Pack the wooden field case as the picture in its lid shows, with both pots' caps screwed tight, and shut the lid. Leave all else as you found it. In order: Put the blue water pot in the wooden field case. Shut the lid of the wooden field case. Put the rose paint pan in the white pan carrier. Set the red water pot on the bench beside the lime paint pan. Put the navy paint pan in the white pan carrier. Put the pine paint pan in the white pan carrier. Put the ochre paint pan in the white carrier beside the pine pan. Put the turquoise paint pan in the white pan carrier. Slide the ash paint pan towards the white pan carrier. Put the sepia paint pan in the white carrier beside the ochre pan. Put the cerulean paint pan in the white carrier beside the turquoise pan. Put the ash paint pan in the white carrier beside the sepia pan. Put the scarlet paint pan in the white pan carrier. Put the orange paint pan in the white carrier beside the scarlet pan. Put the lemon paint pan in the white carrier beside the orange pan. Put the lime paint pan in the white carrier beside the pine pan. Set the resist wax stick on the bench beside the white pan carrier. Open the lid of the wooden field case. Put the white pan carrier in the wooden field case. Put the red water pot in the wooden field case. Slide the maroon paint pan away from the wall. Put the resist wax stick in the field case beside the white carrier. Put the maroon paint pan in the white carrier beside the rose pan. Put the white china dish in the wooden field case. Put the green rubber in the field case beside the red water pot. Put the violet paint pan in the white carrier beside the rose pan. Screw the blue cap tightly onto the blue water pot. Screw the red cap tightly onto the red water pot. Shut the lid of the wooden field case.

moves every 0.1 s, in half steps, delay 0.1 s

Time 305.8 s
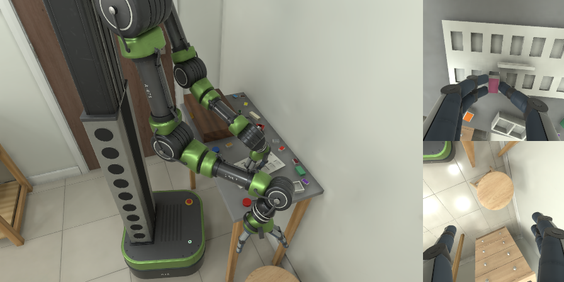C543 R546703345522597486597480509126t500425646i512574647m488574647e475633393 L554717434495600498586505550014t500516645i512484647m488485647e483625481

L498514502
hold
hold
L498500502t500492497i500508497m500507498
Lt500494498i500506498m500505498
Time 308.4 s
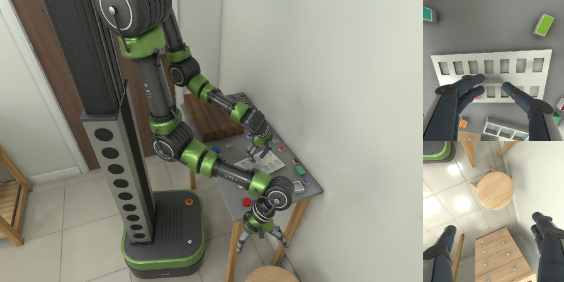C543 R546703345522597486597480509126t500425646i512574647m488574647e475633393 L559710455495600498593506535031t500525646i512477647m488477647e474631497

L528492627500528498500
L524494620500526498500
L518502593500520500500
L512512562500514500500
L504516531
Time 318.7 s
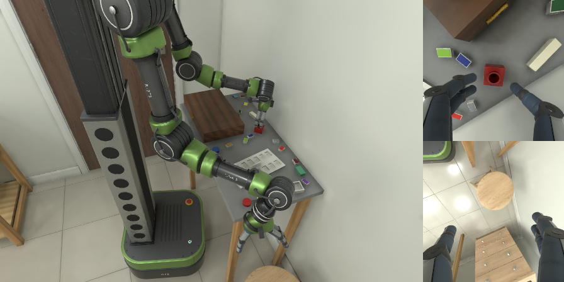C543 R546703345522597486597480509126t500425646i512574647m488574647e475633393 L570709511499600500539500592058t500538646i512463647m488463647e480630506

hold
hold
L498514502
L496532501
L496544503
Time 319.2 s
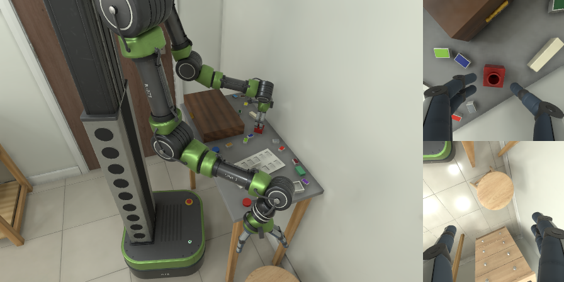C543 R546703345522597486597480509126t500425646i512574647m488574647e475633393 L570711511500600500539500592058t500538646i512463647m488463647e481630506

L496546501t500496500i500504500m500504500
L498534502t500488500i500512500m500512500
L498522500t500495499i500504499m500504499
Lt500498500i500502500m500503500
Lt500498500i500501500m500502500
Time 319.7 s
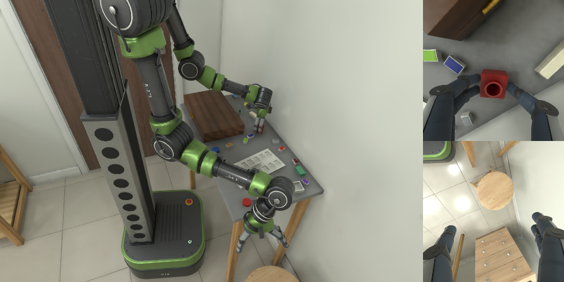C543 R546703345522597486597480509126t500425646i512574647m488574647e475633393 L570718511500600500539500592044t500531645i512470646m488470646e483629506

L498500502t500490498i500508499m500508499
Lt500483495i500514497m500513497
Lt500480494i500516496m500516496
Lt500482494
Lt500482495i500516496m500516496
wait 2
L491476491500508500500
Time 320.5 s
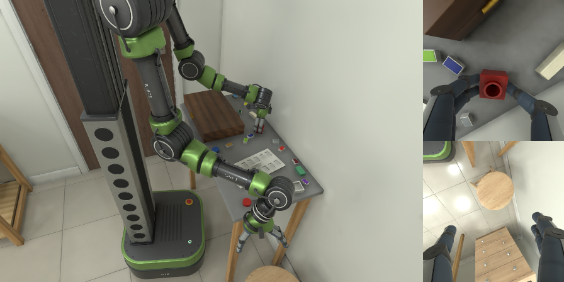C543 R546703345522597486597480509126t500425646i512574647m488574647e475633393 L569718511500600500539500592038t500527645i512472646m488472647e483629506

L479456475500518500500
L457450446500538500500
L434462417500556500500
L419476398500570500500
L412486389500574500500
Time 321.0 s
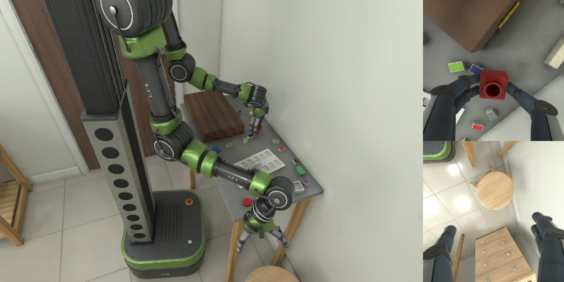C543 R546703345522597486597480509126t500425646i512574647m488574647e475633393 L560711499500600501564500577038t500527645i512472646m488472647e468633506

L412492389498576500500
L417498394498572500500
L433504414498560500500
L452508437498544500500
L472512464
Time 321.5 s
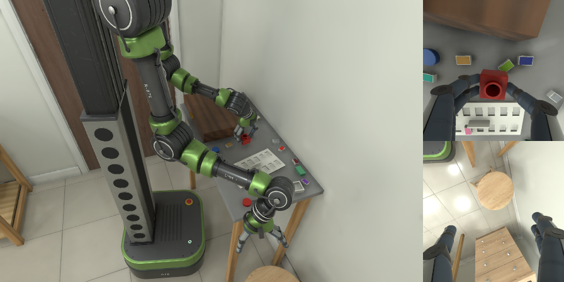C543 R546703345522597486597480509126t500425646i512574647m488574647e475633393 L545710478500600501592499539038t500527645i512472646m488472647e453634510

L486510484
hold
hold
L498500502
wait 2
L500510502
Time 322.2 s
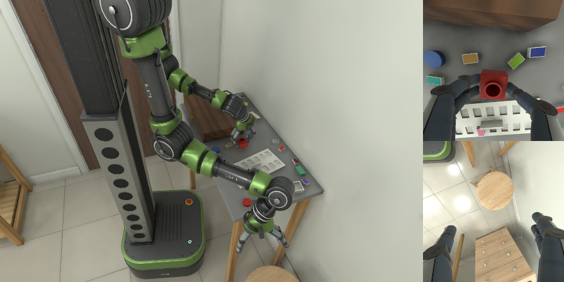C543 R546703345522597486597480509126t500425646i512574647m488574647e475633393 L543712476500600500594500535038t500527645i512472646m488472647e453634510

L499522504
L499530504
L500530502
L498522502
L498514500
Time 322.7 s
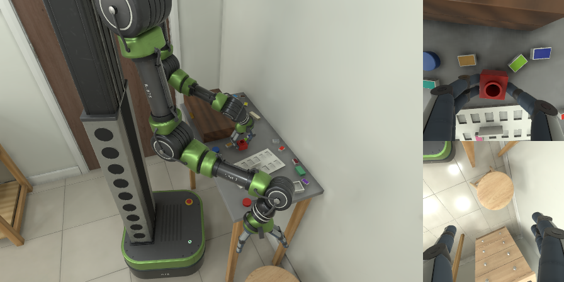C543 R546703345522597486597480509126t500425646i512574647m488574647e475633393 L543717477500600500594500535038t500527645i512472646m488472647e454634509

hold
Lt500486496i500512497m500512497
L498500502t500495499i500504499m500504499
Lt500501500i500499500m500499500
Lt500502500i500498500m500498500
Lt500503500i500497500m500497500
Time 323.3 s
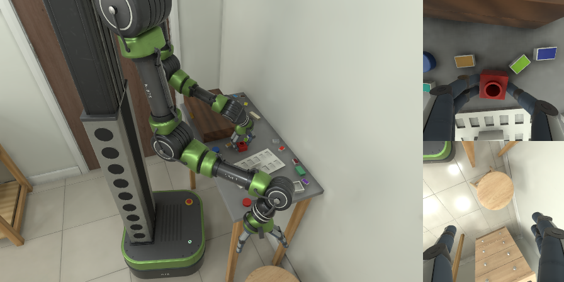C543 R546703345522597486597480509126t500425646i512574647m488574647e475633393 L543718477500600500594500535042t500529645i512470647m488470647e454634509

Lt500503500i500497500m500497500
hold
Lt500502500
hold
Lt500502500
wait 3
L498470500
L500444502500496500500
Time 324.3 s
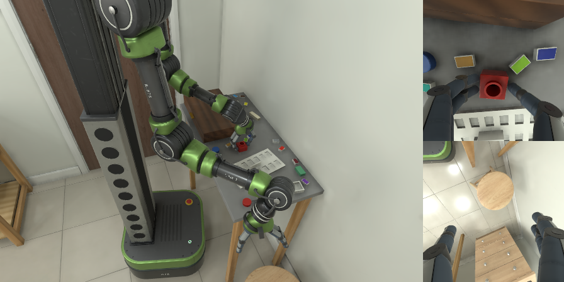C543 R546703345522597486597480509126t500425646i512574647m488574647e475633393 L543718477500600500594500535049t500534645i512467647m488467647e454634509

L505438511500476500500
L510452519498454500500t500497501i500504500m500504500
L516468528498436500500t500496501i500505500m500505500
L520478531498426500500t500495500i500505500m500505500
L520484535498422500500t500495500i500505500m500505500
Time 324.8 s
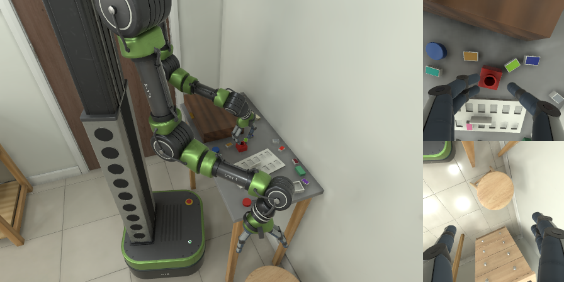C543 R546703345522597486597480509126t500425646i512574647m488574647e475633393 L545708480500600499581500558043t500531646i512471647m488471647e456634508

L520486535498420500500t500497500i500501500m500501500
L518488535498420500500t500495499i500504499m500504499
L518488533498420502500t500497500i500502500m500502500
L520486533498420502500t500494498i500504499m500505499
L520486535498420502500t500500501i500501500m500501500
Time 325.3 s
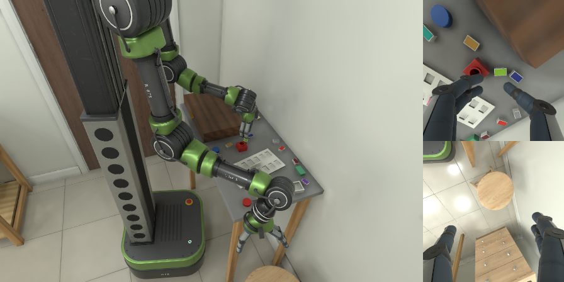C543 R546703345522597486597480509126t500425646i512574647m488574647e475633393 L550705487502600497535502594032t500525645i512475646m488475646e465634505

L520486535496420497500
L518488535495422493500t500502501
L516488534491424489500
L516490532490426487500
L514500528494434497500
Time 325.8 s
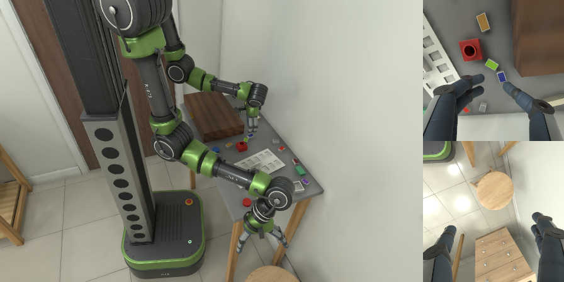C543 R546703345522597486597480509126t500425646i512574647m488574647e475633393 L554703494508600495478507597032t500525646i512476646m488477646e472632504

L513514522498448512500
L510534515500468518500
L505548509500484514500
L499542504
L498526502
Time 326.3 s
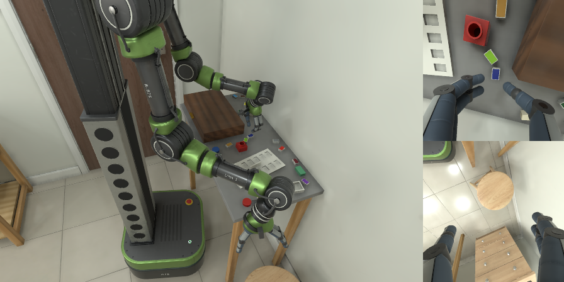C543 R546703345522597486597480509126t500425646i512574647m488574647e475633393 L556709497503600495450506586032t500525646i512476646m488477646e482630503

hold
L496504499
L498500500
hold
hold
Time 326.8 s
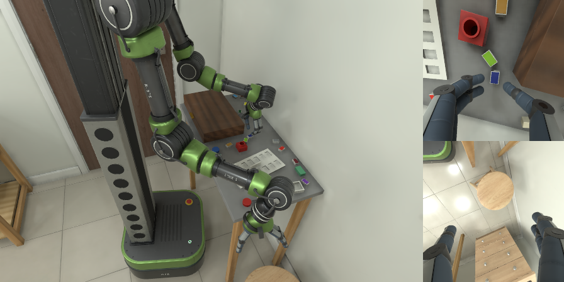C543 R546703345522597486597480509126t500425646i512574647m488574647e475633393 L556711497503600495450505586032t500525646i512476646m488477646e483629503

hold
L498516502
L499532504
L499546504
L500546502500500500500t500495500i500503501m500503501
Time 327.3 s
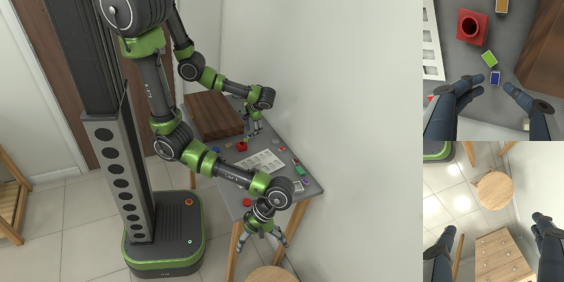C543 R546703345522597486597480509126t500425646i512574647m488574647e475633393 L556714498503600496450505586032t500525646i512476646m488477646e485629503

L498536502t500489500i500511501m500511501
L498522500t500494500i500505500m500505500
Lt500495499i500504499m500504499
Lt500492497i500506498m500506498
Lt500490497i500507498m500507498
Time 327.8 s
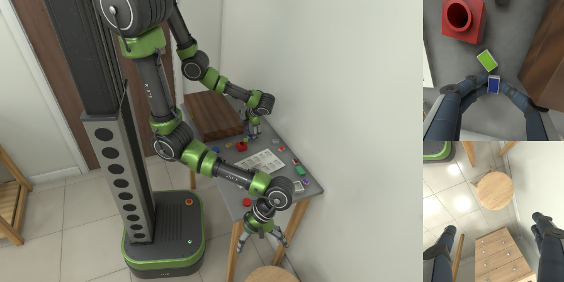C543 R546703345522597486597480509126t500425646i512574647m488574647e475633393 L557720498503600496450505586017t500517645i512483646m488483646e487628502

L498500502t500492497i500507498m500507498
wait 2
L498474502
L496448499500504500500
L494438485500520500500
L488448466502540500500
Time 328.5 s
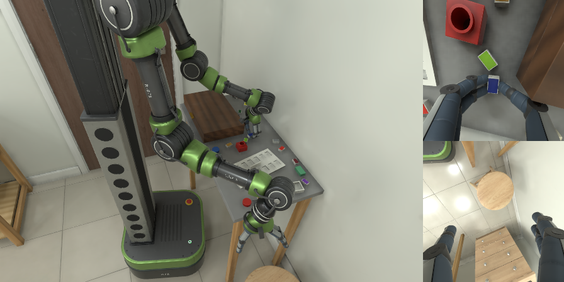C543 R546703345522597486597480509126t500425646i512574647m488574647e475633393 L557715497503600495451505587015t500515645i512484646m488484646e484629503

L485466450502558500500
L484480437502568500500
L483488431502574500500
L479490429502576500500
L478490424500576500500
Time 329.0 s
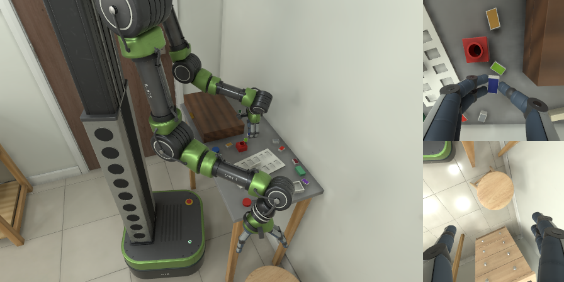C543 R546703345522597486597480509126t500425646i512574647m488574647e475633393 L554710486500600496493504600015t500515645i512484646m488484646e476631500

L476490420500576500500
L475490412498576500500
L474490406498574500500
L472490395498574502500
L469488385498572502500
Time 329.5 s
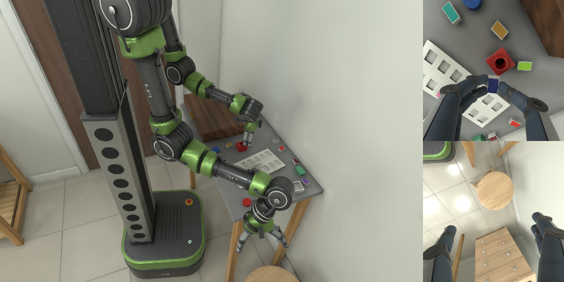C543 R546703345522597486597480509126t500425646i512574647m488574647e475633393 L549708467498600497547504588015t500515645i512484646m488484646e470632498

L468486377498566502500
L466486372498558500500
L464486372498548500500
L464488374498536500500
L467500387498524502500
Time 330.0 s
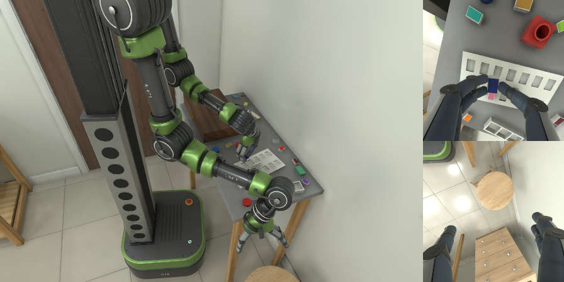C543 R546703345522597486597480509126t500425646i512574647m488574647e475633393 L542705440496600498581504559015t500515645i512484646m488484646e471631490

L472514404498514502500
L482532439
L490542470
L497536494498500500500
L498522502
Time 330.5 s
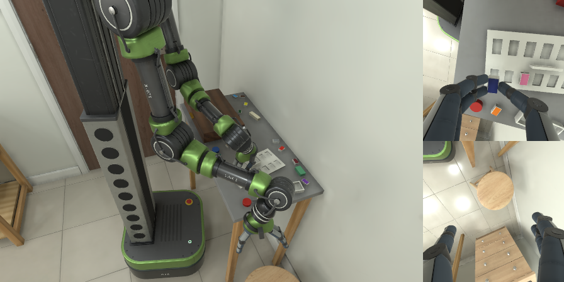C543 R546703345522597486597480509126t500425646i512574647m488574647e475633393 L538710425495600498585505552015t500515645i512484646m488484646e475627481

hold
hold
L498500502
hold
hold
Lt500494498i500507497m500508497
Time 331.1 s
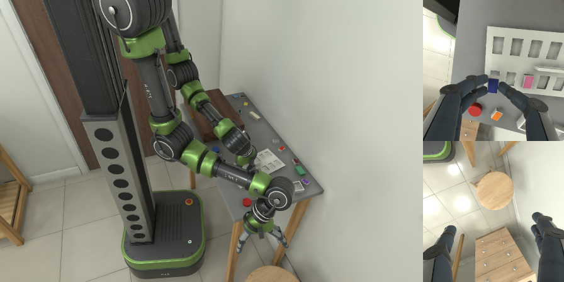C543 R546703345522597486597480509126t500425646i512574647m488574647e475633393 L538712425495600498585505552015t500515645i512484646m488484646e475627481

hold
hold
hold
L500510502
L500520502
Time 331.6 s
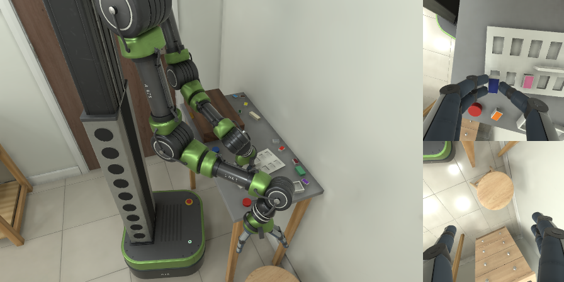C543 R546703345522597486597480509126t500425646i512574647m488574647e475633393 L538713425495600498585505552015t500516645i512484646m488484646e475627481

L500528502
L500528502
L500522502
L498514502
hold
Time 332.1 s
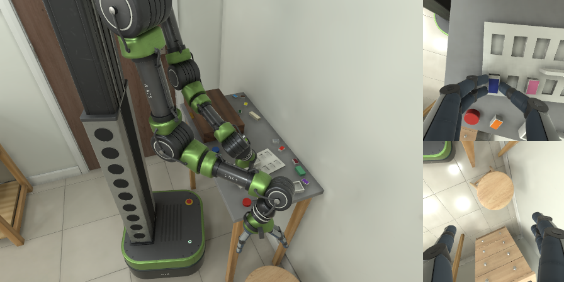C543 R546703345522597486597480509126t500425646i512574647m488574647e475633393 L538718425495600498585505552015t500516645i512484646m488484646e477626479

hold
hold
Lt500495499i500504499m500505499
Lt500498500i500502500m500502500
Lt500501500i500499500m500499500
Lt500502500i500498500m500498500
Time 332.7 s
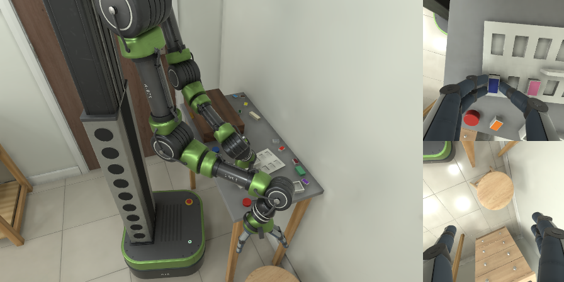C543 R546703345522597486597480509126t500425646i512574647m488574647e475633393 L538718425495600498585505552016t500517645i512483646m488483647e477626479

L500500502
hold
Lt500502500
hold
hold
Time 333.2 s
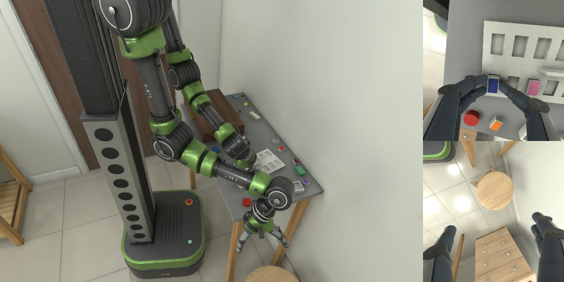C543 R546703345522597486597480509126t500425646i512574647m488574647e475633393 L538718425495600498585505552019t500518645i512482646m488482647e477626479

Lt500502500i500501499
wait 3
L504478513500494500500
L512458530500486500500
L530452564500468498500i500499501
L544462597502452498500t500505501i500494501m500495500
